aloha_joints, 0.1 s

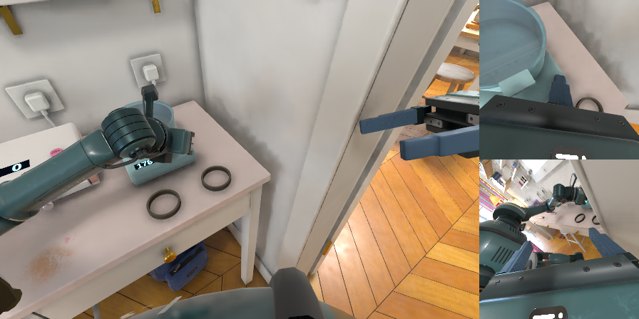R joints 39 41 -13 112 -56 86 -16, 374 -125 246, -18 94 -28, 90 5 -43, 110. L joints 34 49 -38 125 -152 82 51, 506 231 63, 71 0 -70, 0 -100 1, 0. Torso joints 254. Camera 108 15 435, 70 13 -70, 19 -98 0
[0.592, 0.853, -0.671, 2.184, -2.660, 1.438, 0.893, 0.00, 0.675, 0.716, -0.221, 1.954, -0.984, 1.497, -0.283, 1.00, 0.254]

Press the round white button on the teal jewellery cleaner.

[0.591, 0.846, -0.680, 2.169, -2.660, 1.441, 0.892, 0.00, 0.678, 0.714, -0.223, 1.950, -0.985, 1.498, -0.282, 1.00, 0.254]
